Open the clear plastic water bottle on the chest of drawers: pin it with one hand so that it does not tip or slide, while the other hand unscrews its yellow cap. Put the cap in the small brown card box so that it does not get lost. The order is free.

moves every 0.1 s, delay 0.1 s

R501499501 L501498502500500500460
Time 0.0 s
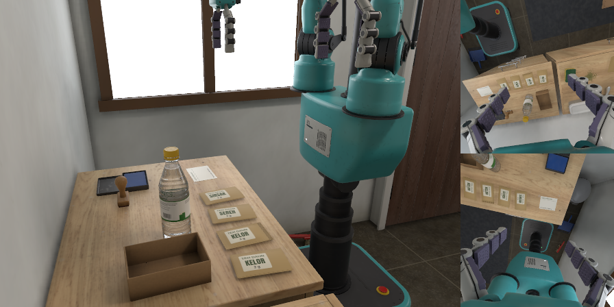C521 R498528498500600500471500596116e568444576 L552525409500600500529500404116e604442500

R499502498499499500500 L496499502500502500460
R496508493497496500500 L488500503500505500460
R489520484493492500500 L471503505500512500500
R482533472489487500500 L453507508500520500460
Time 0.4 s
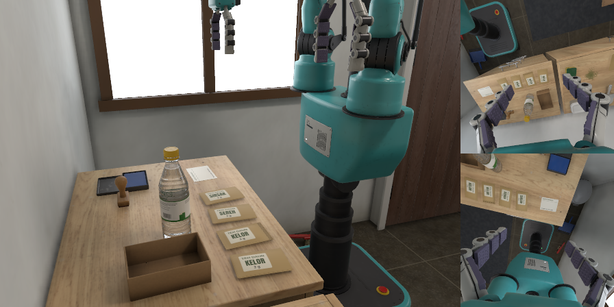C521 R497529497500600499469501595116e567444576 L550525409500600500527500404103e604442500

R476544462485482501500 L437510510500528500478
R474550456482479503500 L429512512500533501500
R474552454481477504500 L426514512500536501500
R474552453479476506500 L426515513500538501500
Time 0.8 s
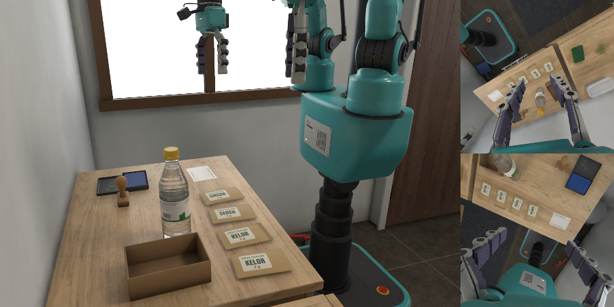C521 R489544484501598483450516585116e560447569 L529529412501600500496500400056e597443493

R475551453479475507500 L426516513500541501500
R476550453477475509500 L426518512500543501500
R477548453477475511500 L428520512500546501500
R479546453476475513500 L431522511500549501500
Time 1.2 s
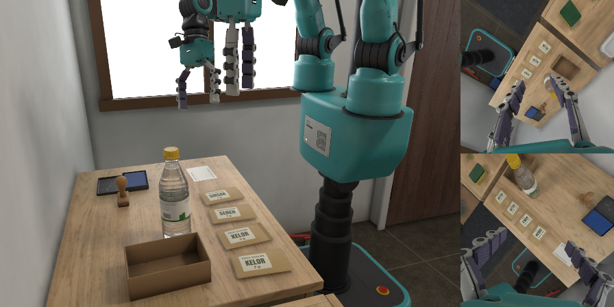C521 R481561468502592460428529563116e548454559 L505535415501600500452500412056e585447485

R481543454475475516500 L436524511500552501500
R484540456474475518500 L442526510500554501500
R486536458474476520500 L449527509500556501500
R489532460474477521500 L458529508500558501500
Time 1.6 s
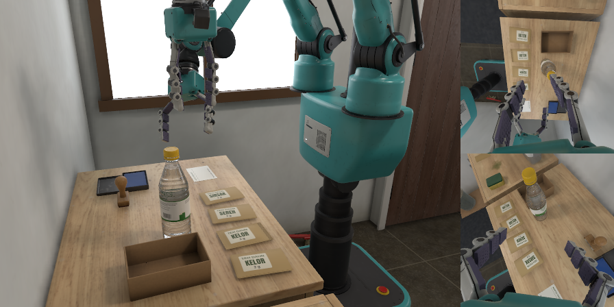C521 R475575454502580440411529535116e536466550 L486542418501600500415501447056e570454479

R492527464475480521500 L468528506500556501500
R495521469476483521500 L479527504500552501500
R498515476480487518500 L488521503500542501500
R499508484486491514500 L495515502500530500500
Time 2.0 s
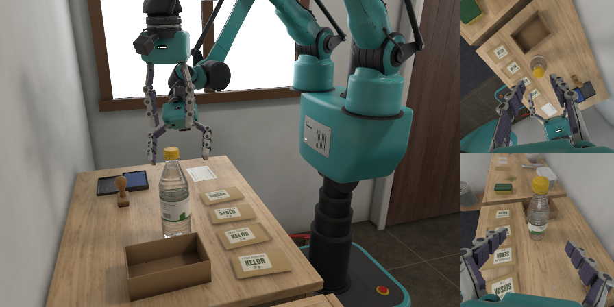C521 R472586441503558419401510503116e526480542 L473553420500600500401500514056e561461476

R500504491491495509500 L498508502500519500500
L500503502
R501499500
hold
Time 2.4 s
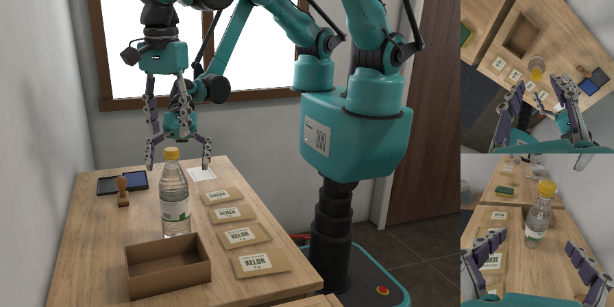C521 R472588437503550413400500497116e523486539 L472557420500600500406500535056e559463475

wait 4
R501497501 L502496502
R501496501
hold
hold
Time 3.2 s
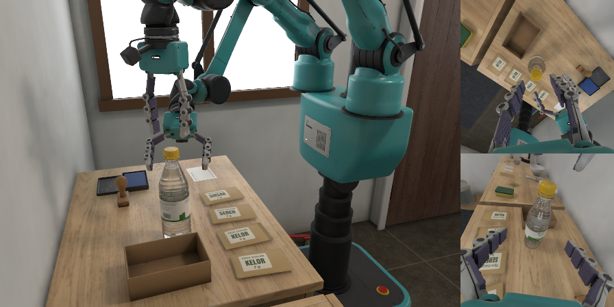C521 R472587437503550413400500497116e523486539 L473556420500600500407500535056e559463475

hold
R501501496 L501500501
R502505490 L501503500
R502510480500499500500 L501508499
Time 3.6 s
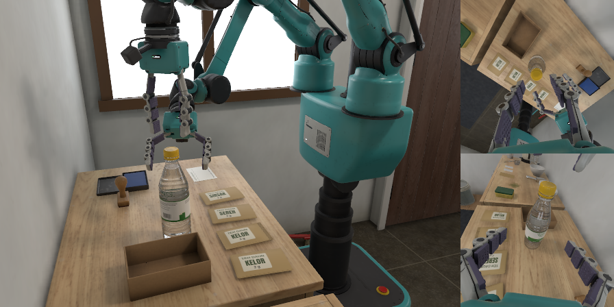C521 R472587437503550413400500497116e523486539 L473556420500600500406500535056e559463475

R503514473 L501512499
R503517468 L501515500
R502517467 L501516501
R502516469 L501514502
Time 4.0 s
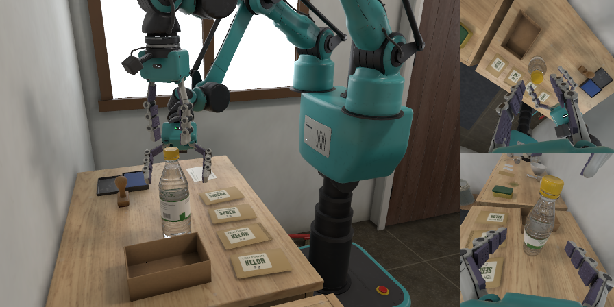C521 R473593428504550413400500496116e523492535 L473561419500600500406500535056e558464474

R502514473 L501513502
R502510480 L501509502
R502507487 L501506501
R500503494
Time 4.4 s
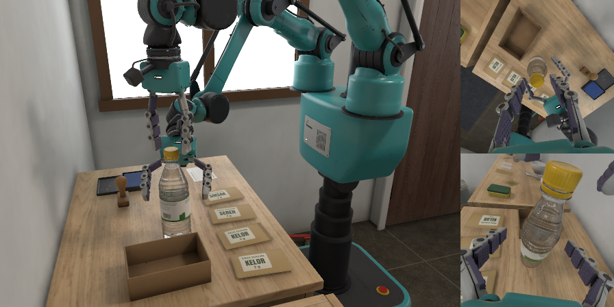C521 R473598419504550413400500496116e523500530 L473566419500600500406500535056e557465473

R500500498
hold
hold
R501498501500500500460 L500498501500500500468
R501498501500500500460 L500498500
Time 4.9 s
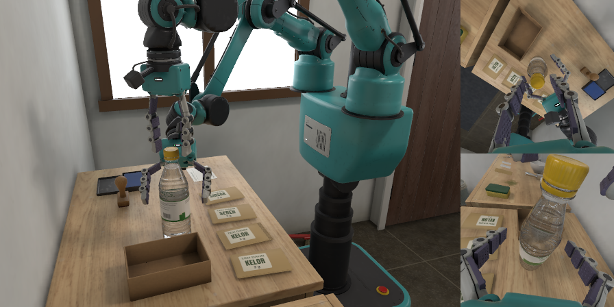C521 R473598417503550413400500496116e524502529 L473566419500600500406500535056e556465473

R501498501500500500460
R501498501500500500460
R501498501500500500461
hold
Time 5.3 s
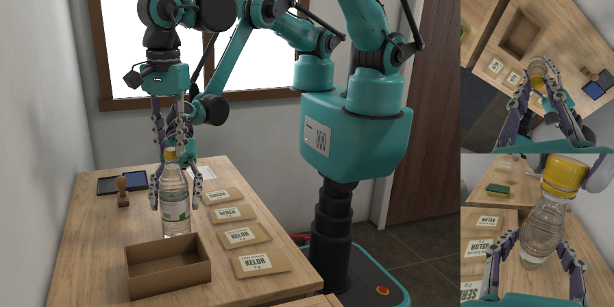C521 R473598417503550413400500496076e524502529 L473566419500600500406500535030e556466473

L501498501500499500492
hold
L500498501500500501500
hold
R501498501500500500494
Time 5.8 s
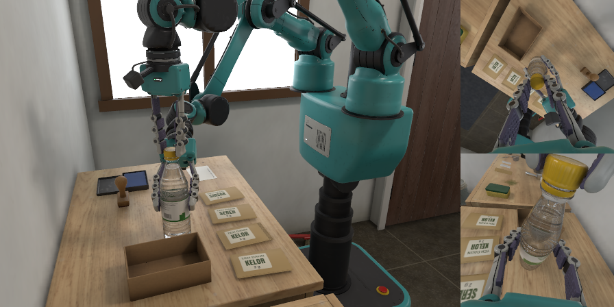C521 R473598417503550414400500496060e524502529 L473566419500600500406500535030e556466473

hold
hold
L500498502500494500500
L500498502500487501500
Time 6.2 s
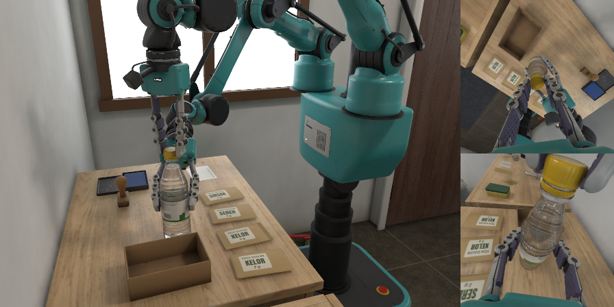C521 R473598417503550414400500496060e524502529 L473566419501600500406500535030e556466473

L500498502500476501500
L501498501500463501500
L501498500499450500500
L500498500499439500500
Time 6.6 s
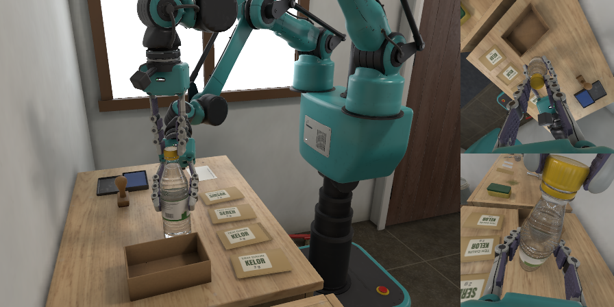C521 R473598417505550414400500494059e523503529 L473566419500600501401500510030e556466473

L500498500499432500500
L500498500499430501500
L501498500499430501500
L500498500499430500500
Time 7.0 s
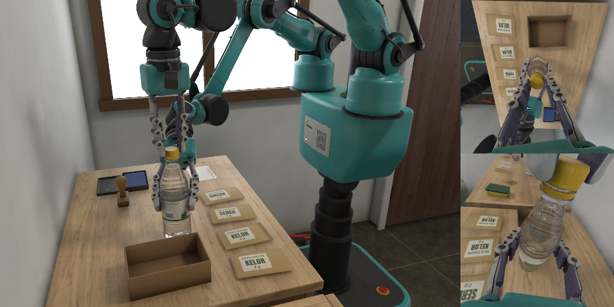C521 R473598417504550414400500496059e524502529 L473566419500600501419501441030e556466473

L500498500499430500500
L500498500498430500500
L501498500498430500500
L501498500498431500500
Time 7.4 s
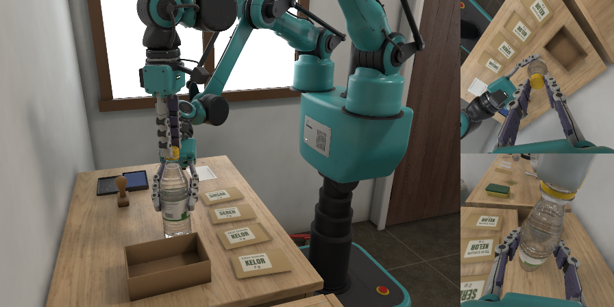C521 R473598417504550414400500496059e524502529 L473566419500600501484501401030e556466473

L501498500499431500500
L501498500499430500500
L501498500499430500500
L500498500499430500500
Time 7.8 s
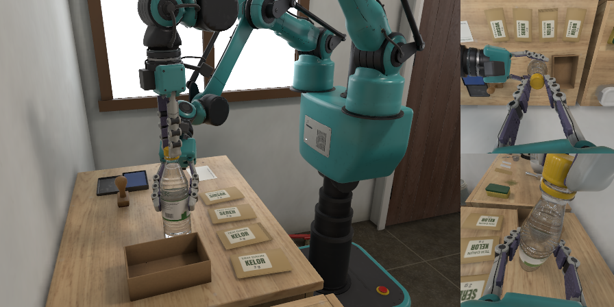C521 R473598417504550414400500496059e524502529 L473566419500600501557501418030e556465473

L500498500499430500500
L500498500499430499500
L501498500499430500500
L501498500499431500500
